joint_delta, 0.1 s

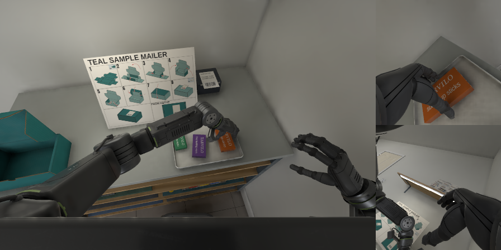R joints -49 13 45 138 137 -62 -80, 266 -254 284, 61 67 -43, 34 28 90, 71, tips 12 -3 104, 18 80 105, 3 81 105, -11 81 102, -23 81 89. L joints 44 0 -70 68 56 -53 -25, 454 -158 28, -1 0 -100, -17 99 0, 71, tips 13 1 106, 17 -83 106, 3 -84 105, -11 -85 102, -23 -85 87. Torso joints 850. Base. Head 0 57. Camera 121 -2 646, 54 0 -84, 0 -100 0

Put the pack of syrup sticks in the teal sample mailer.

Rt500500500m500500500r500500500l500501499 L494496498483500513487504t500506499i500498500m500499500r500500500l500500500 B500500500
